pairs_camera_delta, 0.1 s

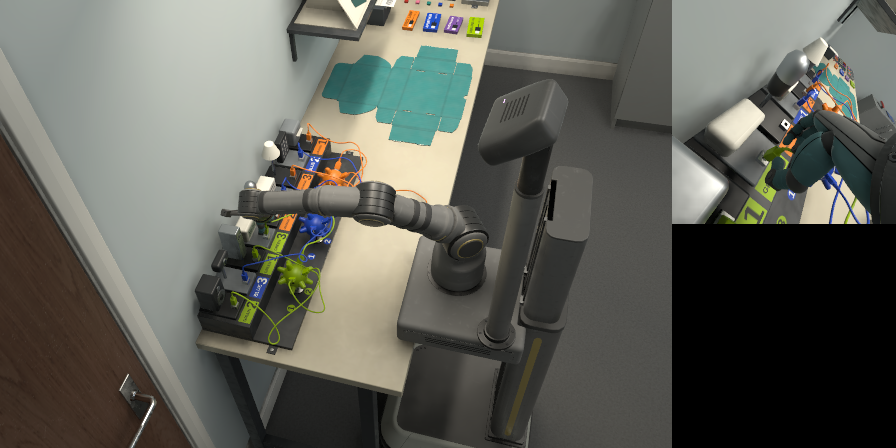R -187 8 1792, -3 70 72, 28 -68 67, 12, tips 14 22 90, 14 57 92, 5 37 62. Base. Camera 1491, -7 -64 -77

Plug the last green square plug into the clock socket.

position x=-2 y=+2 z=+2 rotation rx=+0.7 ry=+1.6 rz=-0.7 grip=+1 thumb thumb_x=+0 thumb_y=+0 thumb_z=+0 index index_x=+0 index_y=+0 index_z=+0 middle middle_x=+0 middle_y=+0 middle_z=+1 | base forward=+0 left=+0 turn_left=+0.0
